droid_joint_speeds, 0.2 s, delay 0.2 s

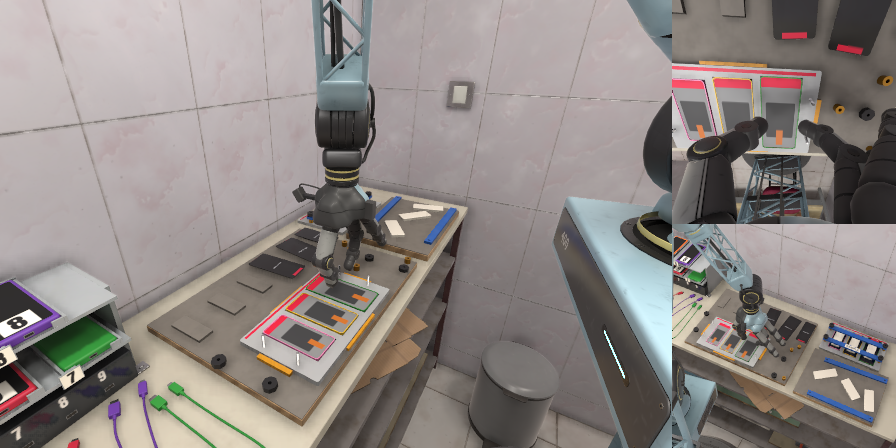R joints -22 40 -42 133 61 30 29, 507 -119 76, 0 0 -100, -17 -99 0, 41, tips 0 -34 176, 30 123 158, 0 30 178, -30 124 158. Torso joints 481. Camera 309 418 447, 33 -84 -43, -93 -37 1

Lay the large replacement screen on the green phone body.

[0.24, 0.29, -0.06, -0.56, -0.13, 0.35, 0.22, 0.71, 0.000, 0.000, 0.000, 0.000, 0.000, 0.000, 0.000, 0.000, 0.000, 0.000, 0.008, -0.002, 0.003]
